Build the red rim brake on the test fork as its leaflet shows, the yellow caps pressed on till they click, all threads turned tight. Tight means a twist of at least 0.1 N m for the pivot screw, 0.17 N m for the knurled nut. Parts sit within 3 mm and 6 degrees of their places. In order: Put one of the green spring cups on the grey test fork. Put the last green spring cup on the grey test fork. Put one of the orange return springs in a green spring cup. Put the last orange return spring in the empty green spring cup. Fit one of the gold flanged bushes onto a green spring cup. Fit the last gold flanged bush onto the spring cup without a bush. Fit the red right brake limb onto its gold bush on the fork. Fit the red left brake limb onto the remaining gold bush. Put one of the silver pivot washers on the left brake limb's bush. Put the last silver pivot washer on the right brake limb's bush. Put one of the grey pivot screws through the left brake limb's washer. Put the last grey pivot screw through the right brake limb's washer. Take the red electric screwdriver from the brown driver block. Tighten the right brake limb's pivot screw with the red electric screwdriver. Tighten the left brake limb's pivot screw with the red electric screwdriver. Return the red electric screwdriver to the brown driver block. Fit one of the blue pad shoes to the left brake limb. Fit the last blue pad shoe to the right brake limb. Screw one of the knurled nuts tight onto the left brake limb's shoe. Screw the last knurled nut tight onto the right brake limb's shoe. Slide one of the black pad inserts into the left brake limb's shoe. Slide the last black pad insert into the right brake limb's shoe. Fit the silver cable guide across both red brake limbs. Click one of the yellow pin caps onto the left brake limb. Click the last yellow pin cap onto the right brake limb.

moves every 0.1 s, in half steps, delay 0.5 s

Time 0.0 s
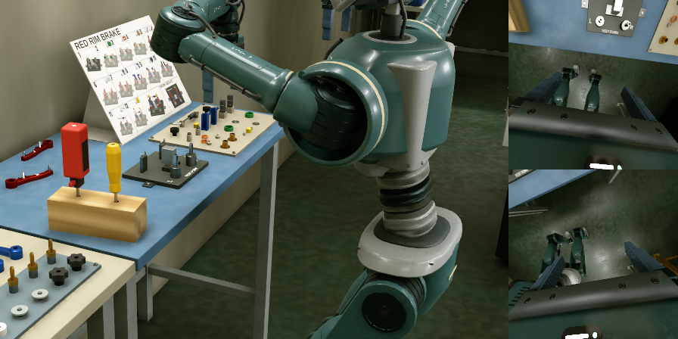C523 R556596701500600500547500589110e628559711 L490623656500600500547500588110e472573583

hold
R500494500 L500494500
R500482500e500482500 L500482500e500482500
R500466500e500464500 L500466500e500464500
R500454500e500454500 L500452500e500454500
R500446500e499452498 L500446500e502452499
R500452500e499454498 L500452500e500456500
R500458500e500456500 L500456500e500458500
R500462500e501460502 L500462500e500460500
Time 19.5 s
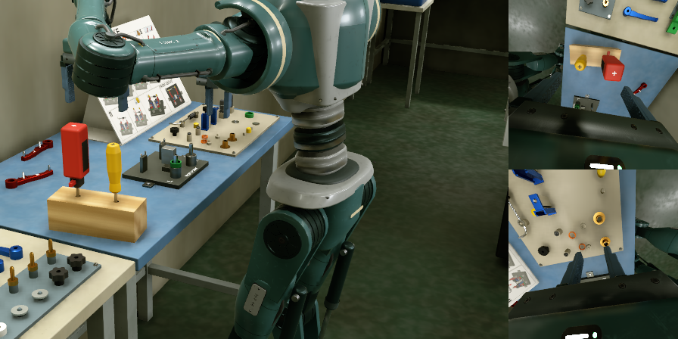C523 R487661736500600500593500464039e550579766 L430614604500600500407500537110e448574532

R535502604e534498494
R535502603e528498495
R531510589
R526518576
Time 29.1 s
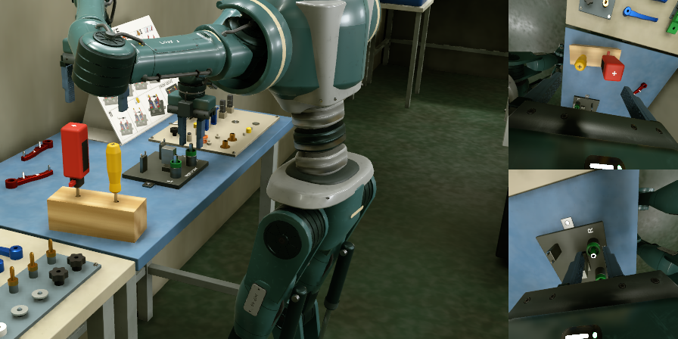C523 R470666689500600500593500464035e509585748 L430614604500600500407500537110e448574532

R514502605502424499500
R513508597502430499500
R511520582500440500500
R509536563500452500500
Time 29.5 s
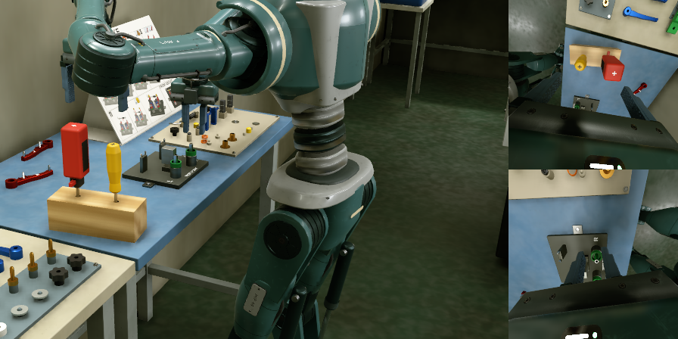C523 R471661698499600500599501487030e516580753 L430614604500600500407500537110e448574532

R505552543500466500500
R503556527502480499500
R500546511
R501528502e492510497
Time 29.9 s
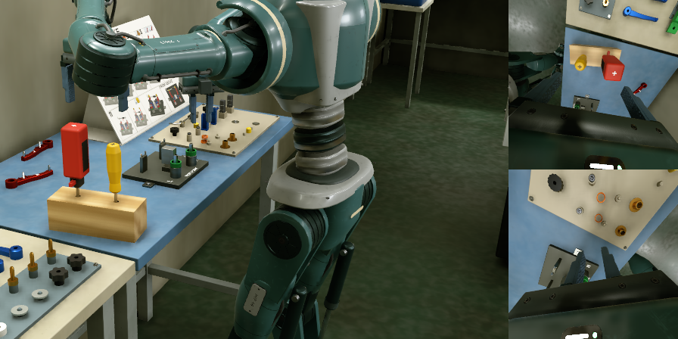C523 R475662722500600500590500543030e533578762 L430614604500600500407500537110e448574532

R502514499e495502498
R500506500e497500499
Re497502499
hold
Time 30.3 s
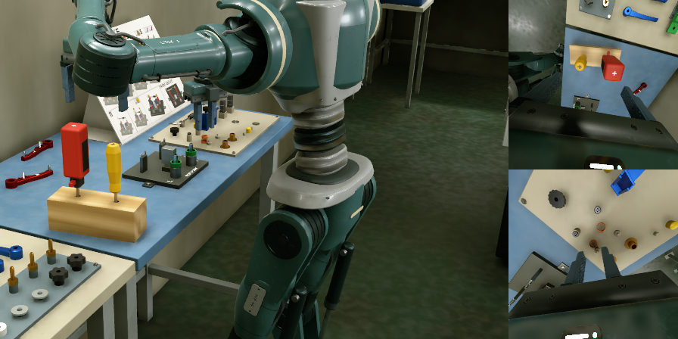C523 R476671730500600500579500561030e535582762 L430614604500600500407500537110e448574532

hold
hold
hold
R498514501498498501500
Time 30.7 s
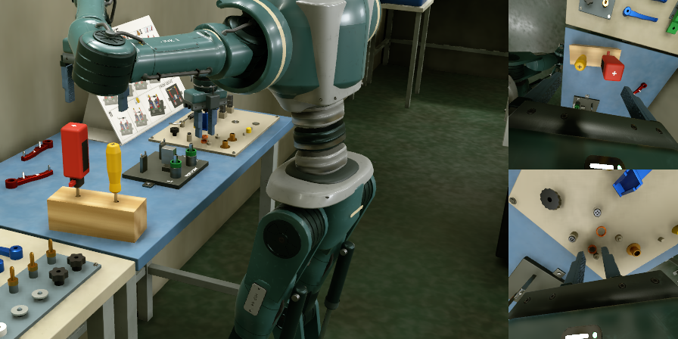C523 R476675730500600500579500562030e533584762 L430614604500600500407500537110e448573532

R497524499
R499520498
hold
hold
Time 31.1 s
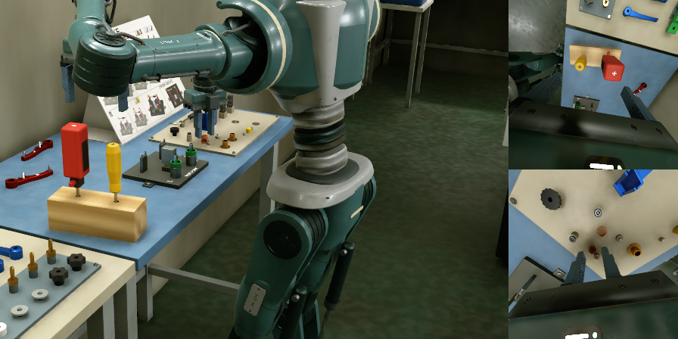C523 R476675730500600500579500562030e533584762 L430614604500600500407500537110e448574532

R500500500500500500470
hold
hold
hold
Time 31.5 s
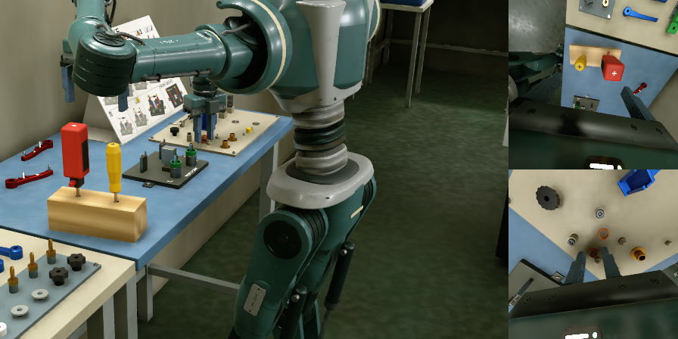C523 R476679730500600499578501562030e533586762 L430614604500600500407500537110e448574532

hold
hold
hold
hold
R500478500
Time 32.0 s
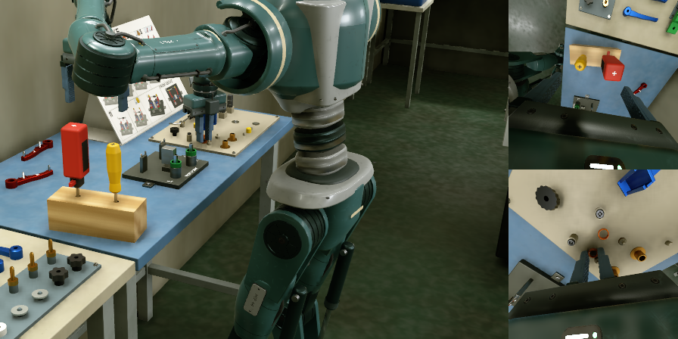C523 R476679730500600499578500562017e533586762 L430614604500600500407500537110e448574532

R499456498
R500438494500504500500
R497432484500508500500
R493438468502516499500e490466496 Le500500500
R491450452501524497500
R487468438499530498500
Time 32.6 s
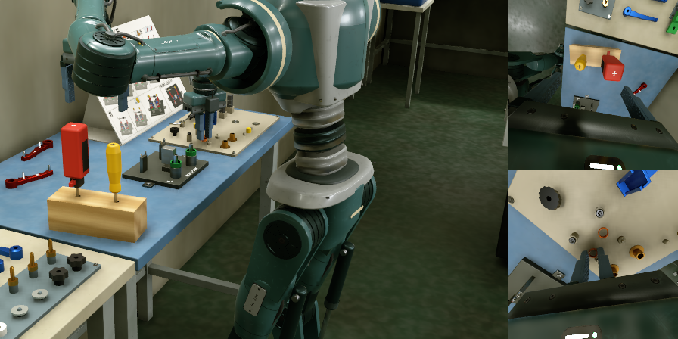C523 R476674730500600499578501562017e534584762 L430614604500600500407500537110e448574532

R484484426500536500500
R481494415500542500500
R481500408500546500500
R479500403500548500500
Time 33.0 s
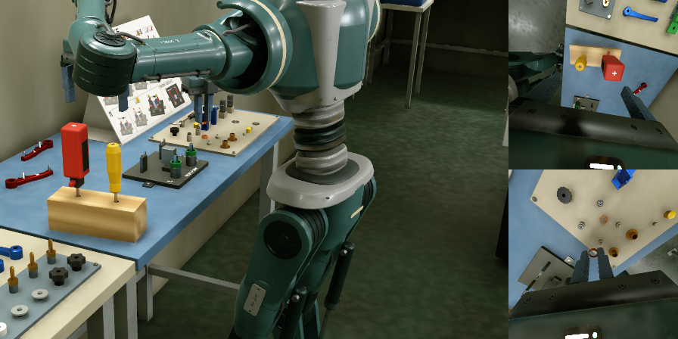C523 R475663725500600500584500555017e534578762 L430614604500600500407500537110e448574532

R478500401500548500500e427508450
R478500401500550500500e427506444
R480500400500550500500
R480500406498546501500
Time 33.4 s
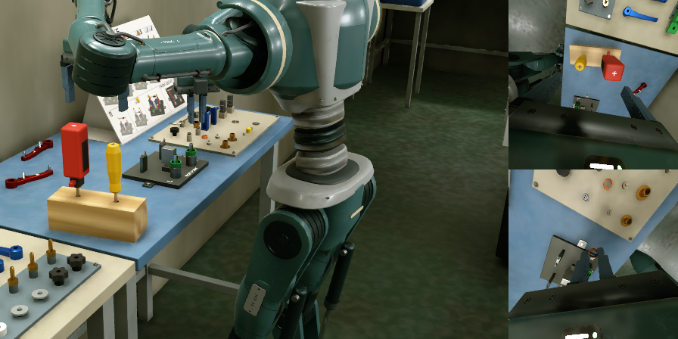C523 R470659706500600500597500525017e519578756 L430614604500600500407500537110e448574532

R483500418498540501500
R487502438500532500500
R491504458500522500500
R495510478
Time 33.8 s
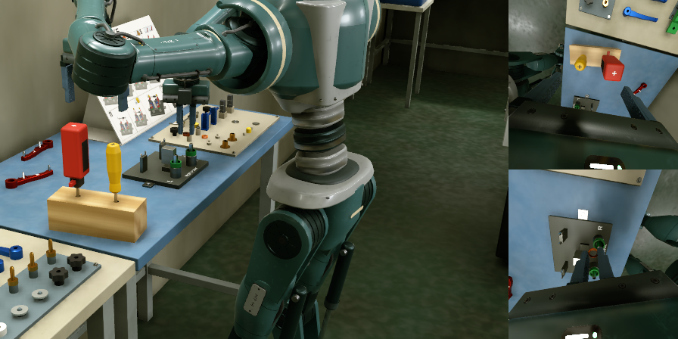C523 R465659684501600501599500489017e504580744 L430614604500600500407500537110e448573532

R499514492500504500500
R499512498
R500508500
R500504500
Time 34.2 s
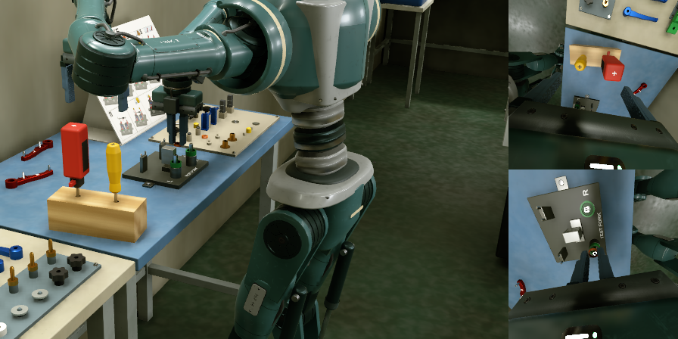C523 R462660671501600500594500467017e496582735 L430614604500600500407500537110e448573532

hold
hold
hold
hold
